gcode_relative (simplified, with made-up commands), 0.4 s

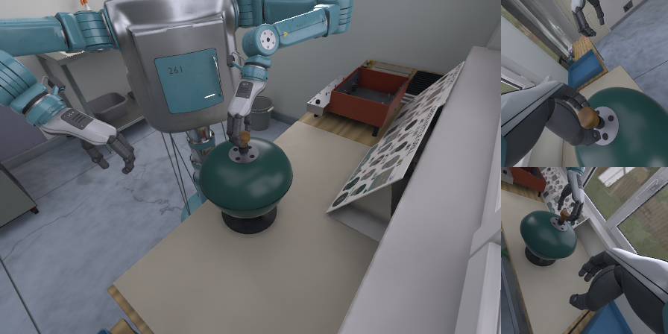R 481 -240 1142, -1 0 -100, 52 85 0, 39, tips 15 20 125, 24 73 125, 6 74 125. L 449 61 1105, 0 1 -100, -71 70 1, 47, tips 15 -16 125, 24 -78 126, 6 -78 125. Base. Camera 962 -100 1492, -69 24 -68, 37 93 -5

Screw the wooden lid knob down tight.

T1 G91 G1 X0.0 Y0.0 Z0.0 A0.0 B0.0 C0.0 S38.5
T2 G91 G1 X1.8 Y-3.1 Z1.3 A-0.6 B-0.1 C38.2 S33.9
T2 M100 (thumb) -0.1 -7.8 0.1
T2 M100 (index) 0.0 8.7 0.0
T2 M100 (middle) 0.0 7.0 0.0
